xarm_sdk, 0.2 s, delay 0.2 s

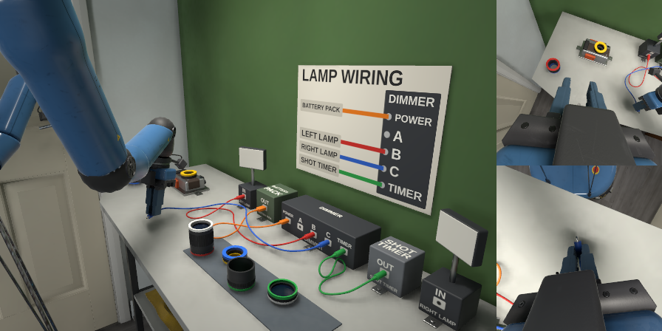R 442 38 49, -24 0 -97, -18 98 4, 11. L 483 318 276, 70 -15 -70, -20 -98 0, 30. Base. Camera -127 -714 448, 77 57 -29, 59 -81 -2
right.set_servo_cartesian([441.6, 37.7, 49.4, 177.7, -13.7, -169.2])
right.set_gripper_position(97)
left.set_servo_cartesian([482.8, 317.8, 275.6, 179.8, -45.8, -11.4])
left.set_gripper_position(272)
base.move(0.0, 0.0, 0.0)

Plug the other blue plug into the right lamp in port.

right.set_servo_cartesian([463.4, -41.8, 100.5, 169.2, -8.9, -196.4])
right.set_gripper_position(0)
left.set_servo_cartesian([482.6, 317.1, 275.9, 179.9, -45.6, -11.5])
base.move(0.1, 0.0, 0.0)
